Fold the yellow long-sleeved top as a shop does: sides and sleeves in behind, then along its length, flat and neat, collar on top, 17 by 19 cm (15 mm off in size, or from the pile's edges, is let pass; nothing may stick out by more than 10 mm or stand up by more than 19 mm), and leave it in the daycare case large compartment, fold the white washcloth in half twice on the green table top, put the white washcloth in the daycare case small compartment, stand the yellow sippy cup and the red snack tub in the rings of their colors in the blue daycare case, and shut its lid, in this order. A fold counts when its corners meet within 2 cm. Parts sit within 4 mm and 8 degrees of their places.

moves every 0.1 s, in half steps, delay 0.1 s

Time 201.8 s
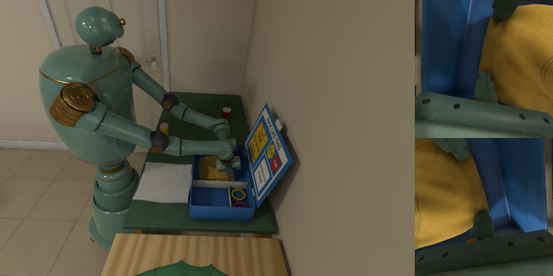C536 R542702449531594512595469496000e456636427 L541702475531594489405531498000e458631504

R500508500
hold
R500506500 L498508501
R500508500
R500508500 L500508500
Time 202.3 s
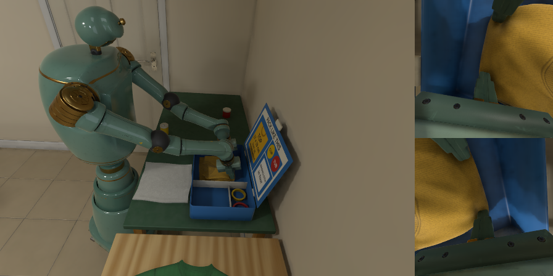C536 R542703449531594512595469496000e457635427 L541703475531594489405531498000e459630503

R500508500 L500510500
hold
R500510500
hold
L498510501
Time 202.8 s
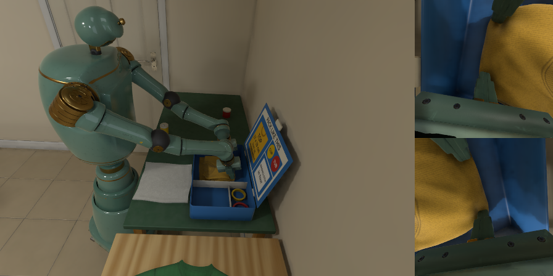C536 R543703449531594512595469496000e457634427 L541703475531594489405531498000e460628503

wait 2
R500500500 L498502501
R500490500 L498494501
R498478501 L497482502502498499500
R497468502499502498500 L496472505
R497462510 L494466512
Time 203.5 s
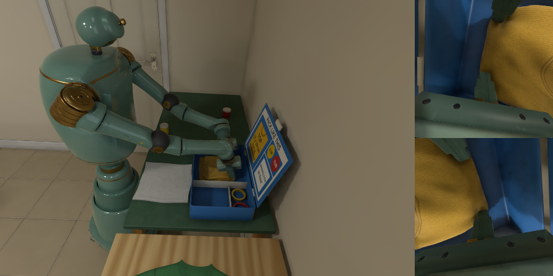C536 R543700449531594511595469496000e455637428 L541700475532594490405532497000e456634503

R499468518 L495468519
R501482524499500498500 L495482524
R499498526 L497498525500500497500
R499506521500500497500 L497508522
R499508516 L497510515
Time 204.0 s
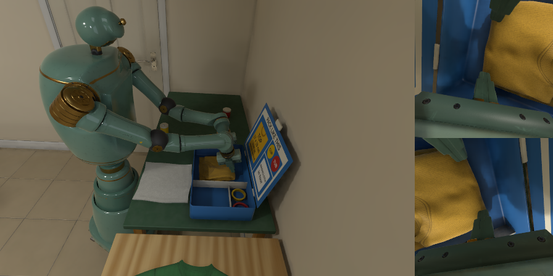C536 R543695454532594510595468496000e455636431 L540696481533594490406533497000e452639506

hold
R500502503
hold
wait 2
R498506501 L498508501499502498500
R498514501500498497500 L497514500
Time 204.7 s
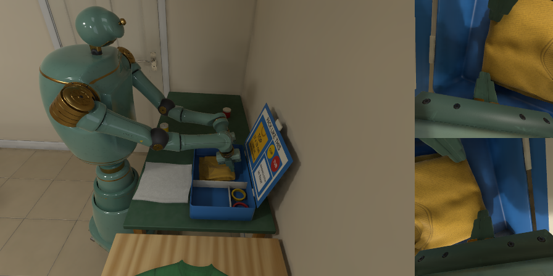C536 R543696455533594511594467496000e455635431 L540697482533594490406533497000e452640506

R496520501 L493520500
R492520499 L492520499
R490518500 L490520500
R493514500 L493514500
R496510501 L496508501
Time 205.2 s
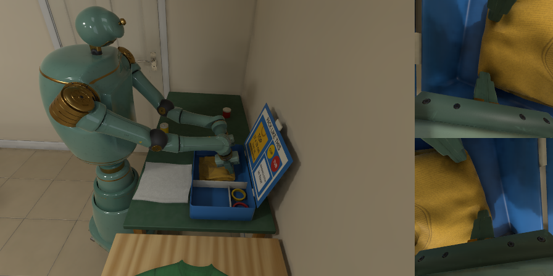C536 R541701456535593511594466496000e453637431 L539702482534594490406534498000e450642506

hold
R497506500
hold
hold
R497508500 L500506500
hold
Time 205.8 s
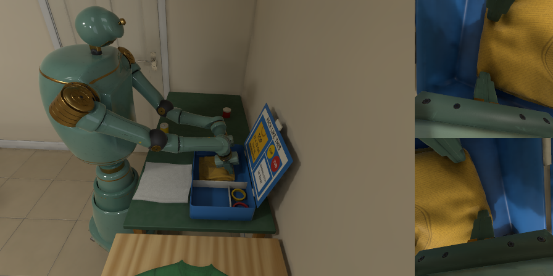C536 R541701456535593511594465496000e453637431 L539702482534593489406534498000e450642506

R497508500 L500506500
L500506500
R498510501 L500508500
hold
L499508498
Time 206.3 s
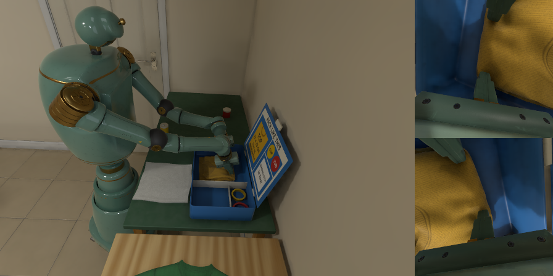C536 R542702456535593511594465496000e454636431 L539703482534593489406534498000e451641506

hold
L500508500
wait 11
R497498500500500503500 L500496500
R496484498501500504500 L500484500
R495472494500500507500 L499472498
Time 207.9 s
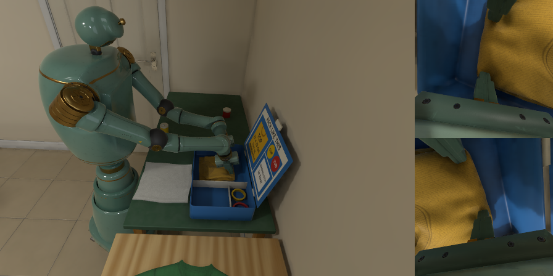C536 R541700456534594511594467496000e453637431 L539701482534594489406534498000e451641506

R491464489502500509500 L499462496
R477466480501500512500 L503462488
R462476474503500513500 L506470478
R452484474502500516500 L507480470497500500500
R447492480501500517500 L507490467
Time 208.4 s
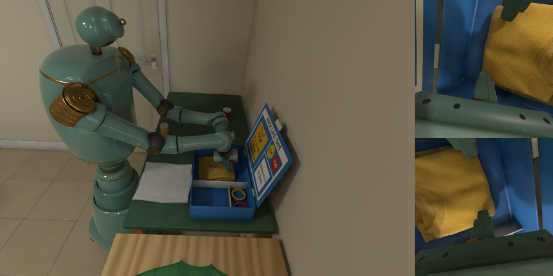C536 R534693450524596513597476496000e450642429 L540694478534594489406534498000e452639504

R443500485501500517500e478528481 L509496463497500500500
R440504491501500517500 L508498458496500501500
R442506494501500517500 L508498464494500499500
R447508500501498517500 L505500471
R458518502499500516500 L501508484
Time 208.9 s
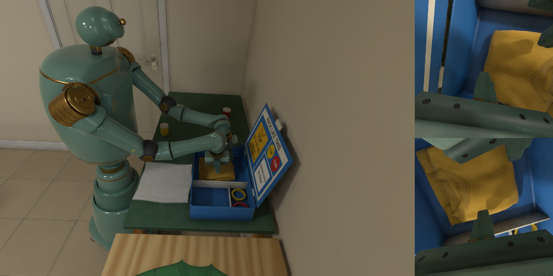C536 R519694449509599513600492496000e444648426 L542694468534593486406534496000e456632500

R471526502497500512500 L498514491
R482526503497500510500 L500514497
R488520501498500507500 L499512498
R493512500 L500508500
hold
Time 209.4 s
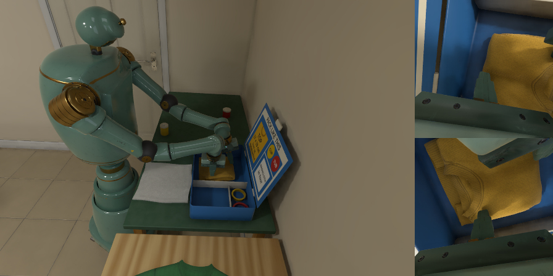C536 R516700449503599512600498496000e443649427 L542697467534593486406534496000e457630499

hold
R500498500
hold
hold
R500498500
hold
R500498500
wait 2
L497504500498500501500
L496508501
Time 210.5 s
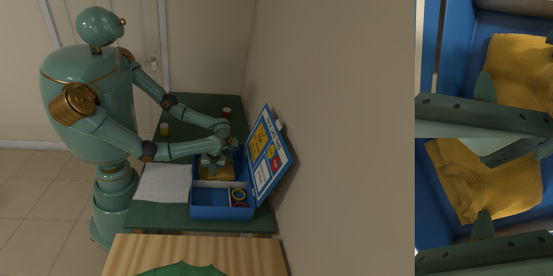C536 R516699449503599512600498496000e443649427 L542697467534593486406534496000e457629500

L494514502498498501500
L493518500
L492518499
L494512499
L496508501
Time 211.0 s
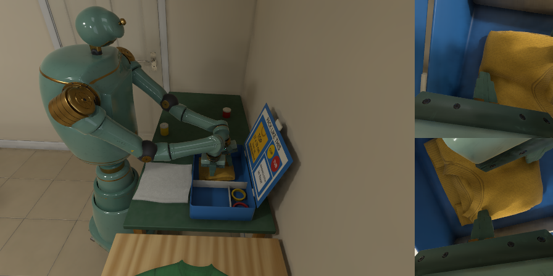C536 R516700449503599512600498496000e443649427 L541701467533593485406533495000e457630500

hold
hold
hold
L499500498
L502504499
L503506498
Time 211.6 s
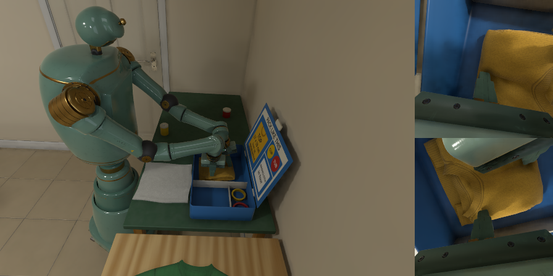C536 R516700449503599512600498496000e443649427 L541702467533593485406533495000e458629500

L503506500
L502508499
L500506500
hold
hold
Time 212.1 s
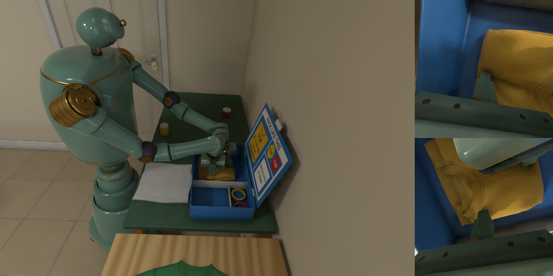C536 R516699449503599512600498496000e443650427 L541704467533593485406533495000e460626500

L497500500
hold
hold
hold
R500494500 L501490502e500492500
R500488500 L500478500e485512497
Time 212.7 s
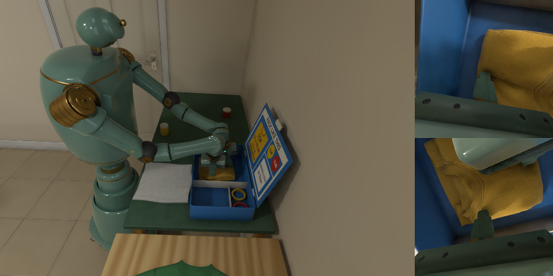C536 R516699449503599512600498496000e443649427 L541704467533593485406533495000e460626500

R500482500 L500464500500502497500e472534494
R503480500500498497500 L494460502
R514476499501498494500 L490458513501500502500
R528476496501500492500 L485466524505500506500
R542480496500500490500 L482478536506500508500
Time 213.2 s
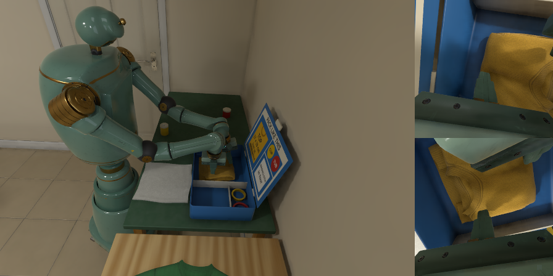C536 R518695449505599512600495496000e445647426 L540694469533593486406533496000e453635499

R552486495499500488500 L480486543505500509500
R557492499499500486500e530472502 L478494547503500510500
R557498502501500484500 L480500546503502510500
R546502500501500484500 L482506536503500510500
R534504502500500487500 L488508524505500509500
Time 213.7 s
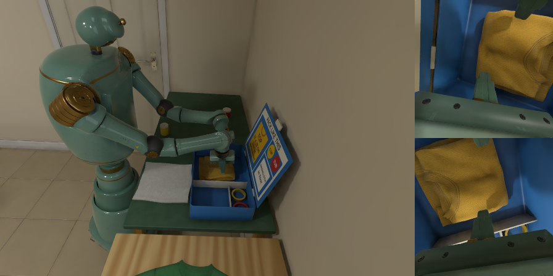C536 R531692448516598512599484497000e452641427 L535692480525596488403525498000e451640504

R517510502 L493512510503500508500
R506514501 L495514504
L497510502500500503500
hold
L500498500
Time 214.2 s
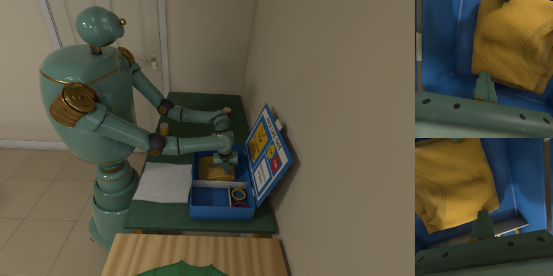C536 R535695448520597512598480497000e452640428 L534695482521597490402520498000e452639505

R500500500
hold
hold
R495500504 L497502500
R493502508 L497506500
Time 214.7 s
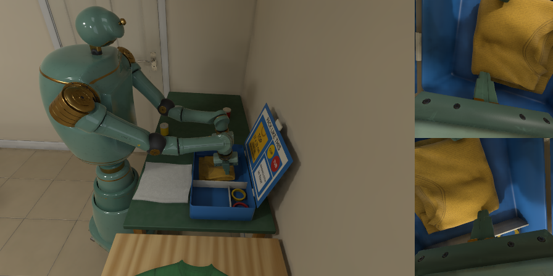C536 R535695448520597512598480497000e452640428 L534695482521597490402520498000e452639505

R492514506 L497516502
R496524501 L497524502
R496528498 L495530504
R496524498 L495526504
R496516498 L497516502
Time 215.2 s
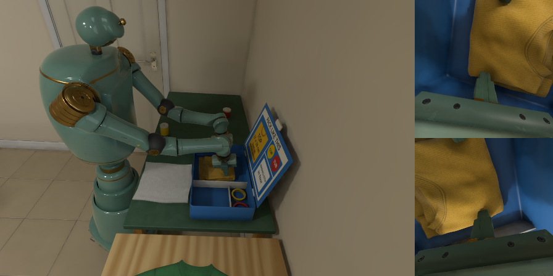C536 R534700449520597512598480497000e451640429 L533701482520597490402520498000e451640505

hold
hold
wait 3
R498502501 L500504500
R500504500 L500506500
R500506500 L500506500
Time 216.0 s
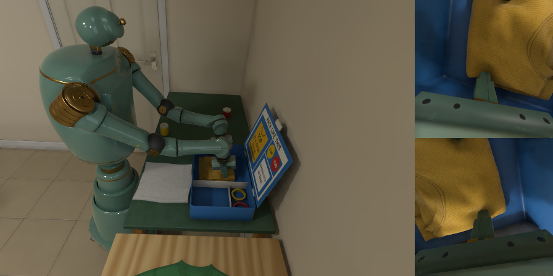C536 R533702449520597512598480497000e451640429 L533703483521597490402520498000e452639505

R500504500 L500506500
R500504500 L500506500
L500506500
hold
hold
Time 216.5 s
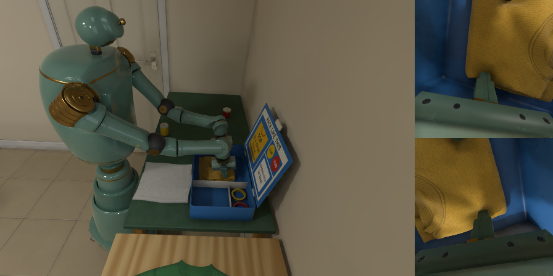C536 R533702449520597512598480497000e452640428 L533703483521597490402521498000e452639505

hold
R500484500500502503500 L497482500501500504500
R498466501499502506500 L496462501502500509500
R486456498500502507500 L484454499502500509500
R469464496499500506500 L470462500500500507500
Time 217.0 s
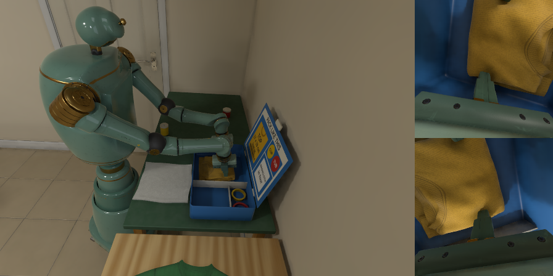C536 R533697449517598511598483495000e452640429 L532698483517598490401516498000e452639504

R462480499500500507500 L460480498500500507500
R467500503500500510500 L465500497500500507500
R480520503 L478520497499500506500
R490530500 L488530501
R493530498 L495528504
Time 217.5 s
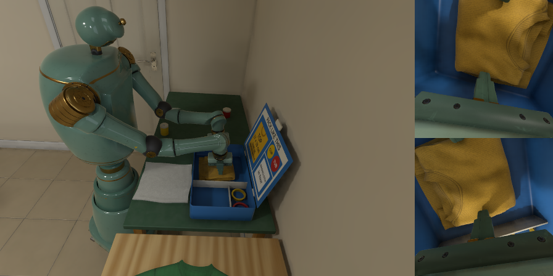C536 R526698449512599511599488495000e448644429 L525699482512599490401512498000e448643504

R495522496 L495524504
R496514498
R499504498
L498500501
hold
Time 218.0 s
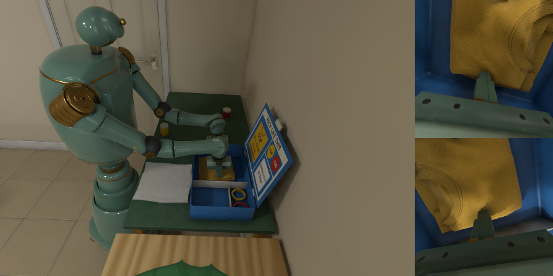C536 R525701448512599511599488495000e447644429 L525702483512599490401512498000e447644504

hold
L500500500
R500502500 L500502500
R500506500 L502504499
R498508501 L500506497
R498506501 L499508498
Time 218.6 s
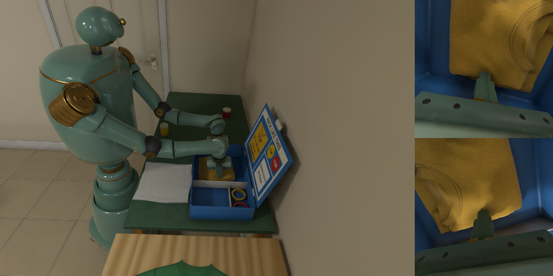C536 R526702448512599511599488495000e447644429 L525703483512599490401512498000e448643504

R498506501 L500508500
R501506502 L500508500
hold
hold
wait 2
R500482500501500504500 L500478500501500504500
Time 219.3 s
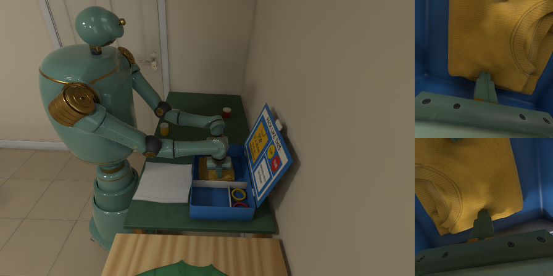C536 R526703448512599511599488495000e448644429 L525704483512599490401512498000e448643504

R497462500500498507500 L497456500502500509500
R485454497500498507500 L486452501502500509500
R469464496500500507500 L471464502500500507500
R464484500499500508500 L464484500499500508500
R467502503499500508500 L468500497499500508500
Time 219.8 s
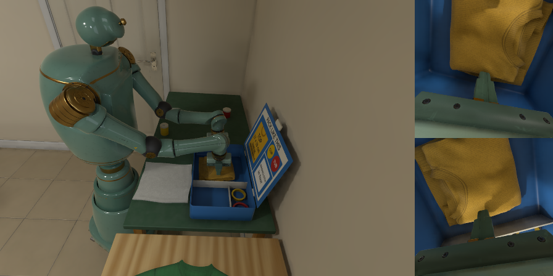C536 R522695448507599512600493496000e446645428 L521695483507599491400507498000e447644504

R478518501 L479518499
R489526499 L490526503
R495528496501500502500 L492530503
R495526496 L495526504
R496516498 L498516501
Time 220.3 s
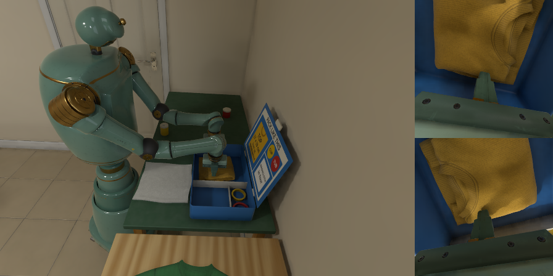C536 R518700448503599512600497496000e444647429 L517701483503599490400503498000e444646504

hold
hold
hold
R500500500
hold
hold
L500498500
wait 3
L500502500
R498504501 L500504500
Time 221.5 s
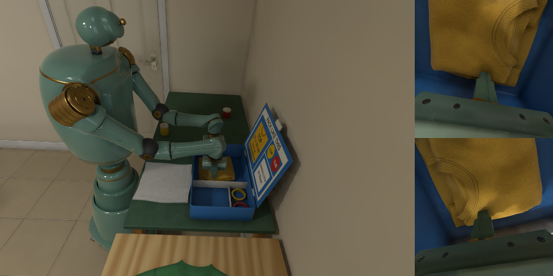C536 R518702448503599512600497496000e444647429 L517702483503599490400503498000e445646504

R498506501 L500506500
R498508501 L500508500
R500506500 L499508498
R500506500 L499506498
R498504501 L500506500
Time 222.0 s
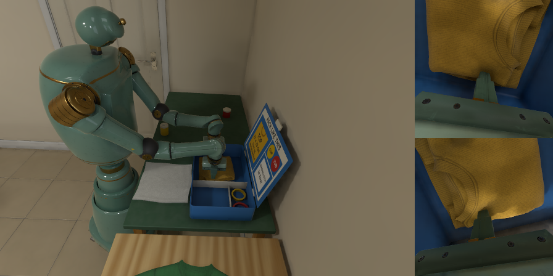C536 R518703448504599512600497496000e444647429 L517704483503599490400503498000e445646503

hold
hold
hold
R500490500 L497488500
R498478501 L497472500
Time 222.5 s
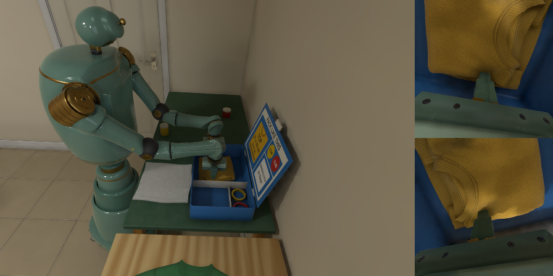C536 R518703448504599512600497496000e444647429 L517704483503599490400503498000e445646503

R496460501 L496456501e502506516
R493448500498500501511 L491444502501500502511e505506526
R484442499 L482442499500500503500e500510523
R474444499500500503508 L472444496500500503519e495512519
R464448500501500504500 L462448496501500504500
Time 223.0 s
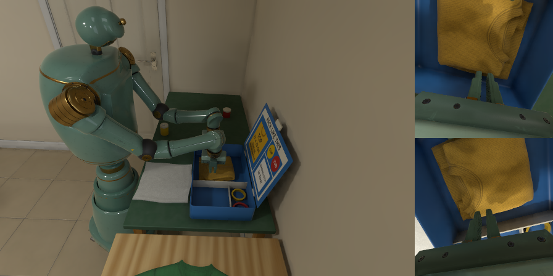C536 R514691448503599511600497496019e442649427 L514691483503600491400502497019e444648508

R460450500499498506505 L458450497501500504505
R457458500 L456458498499500506500
R460468500500500503500 L459468499
R467476500 L466478498
R476484501501500504500 L476484498500500503500
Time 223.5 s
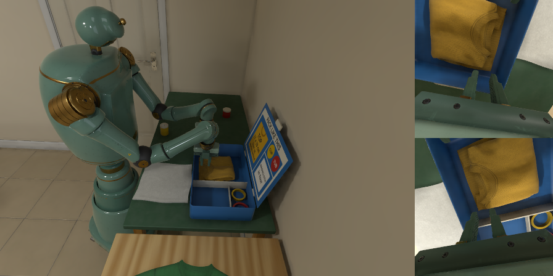C536 R505681448501599511600499496024e440653421 L504681482501600491400500497024e442652515

R487492500 L487492500
R496498498501500502503 L496498501500500503503
R499500498500500500500
hold
hold
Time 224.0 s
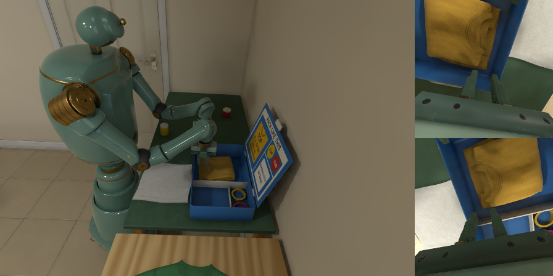C536 R503680448500599511600500496027e440653419 L502680482499600490400499497027e442652517

hold
R514504502500500497496e501498512 L513504497499500496496
R531510504501500492490e502494529 L530510497498500491489
R549516508502500486500e501488544 L548516493499500486500
R562522508502500483493e506484544 L562520493499500483494
R567526512501500482500e512482531 L568524490498500481500
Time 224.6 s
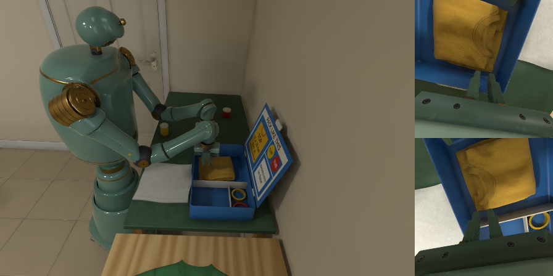C536 R511682449506599512600495496009e441651426 L510683481506599490400505497010e442650509

R569528515501500479500e516482518 L570526489497500480497e512482476
R573526517503500478500e519480515 L573526490496498478500e515480483
R572524518506502478491e520476520 L573524490496498478495e521476484
R559526518505502481500e516480518 L560526489497500480500
R544528514504500482500 L542528493499500483500
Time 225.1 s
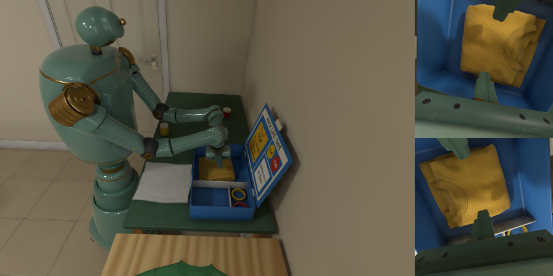C536 R529690453522596515598479495000e446645430 L528690479521597487402521497000e447644504

R526526511 L524526495499498488500
R512522506501502492500 L510522497500498493500
R505514504 L504514499499500496500
L500506500
hold
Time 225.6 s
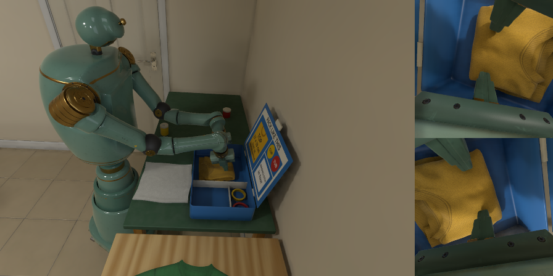C536 R534695455529594516596472494000e447644432 L533695478528595487404528496000e447644502

hold
R499508498 L498508501
R499518498 L500518503
R497524500 L498524501
R497522500 L497524500
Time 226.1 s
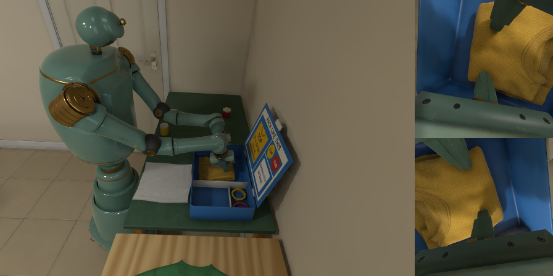C536 R534698455529594516596471494000e447644432 L533699478528595487404528496000e447644502

R497518500 L497520500
R497514500 L498516501
R498508501
R500504500
hold
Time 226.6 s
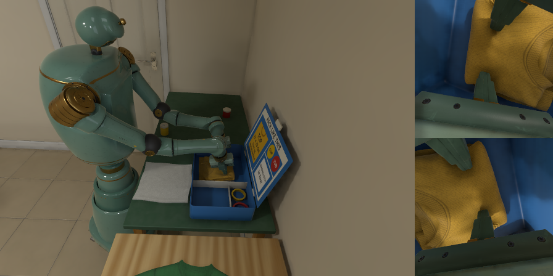C536 R534701455529594516596471494000e447644432 L532702478528595487404528496000e446644502

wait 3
R498502501 L500502500
R498504501 L502504499
L502504499
R500504500
R500504500 L500504500
R500504500
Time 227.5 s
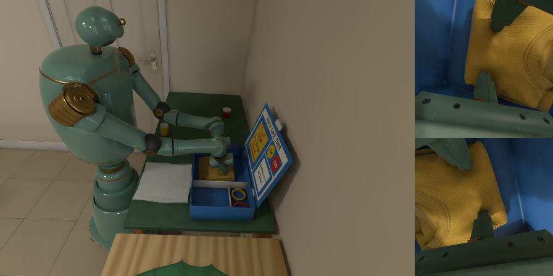C536 R534702455529594516596471494000e447644432 L533703478528595487404528496000e447643502

R500504500
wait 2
R503504500 L504502499
R506504498 L508502497
R512502496 L512502496
R515502496 L515502496
